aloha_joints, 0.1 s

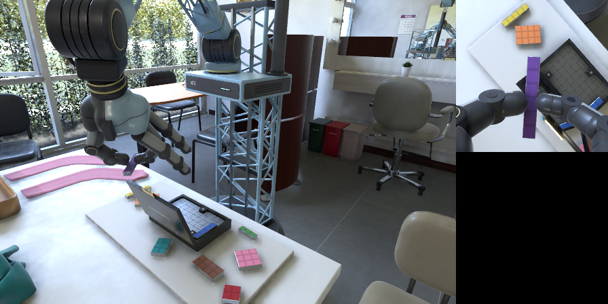R joints -27 54 15 70 -17 81 -97, 668 401 193, -25 -31 -92, -79 61 1, 8, tips 0 -17 158, 30 111 167, 0 14 160, -30 111 167. Torso joints 562. Base. Camera 886 933 438, -63 -68 -38, -74 68 1
[-0.475, 0.946, 0.268, 1.226, -0.302, 1.409, -1.692, 0.05, 0.000, -0.017, 0.158, 0.030, 0.111, 0.167, 0.000, 0.014, 0.160, -0.030, 0.111, 0.167, 0.562, 0.000, 0.000, 0.000]

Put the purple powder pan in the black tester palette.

[-0.537, 0.897, 0.309, 1.376, -0.429, 1.308, -1.839, 0.00, 0.000, -0.015, 0.157, 0.030, 0.112, 0.167, 0.000, 0.010, 0.159, -0.030, 0.111, 0.168, 0.562, 0.000, 0.000, 0.000]
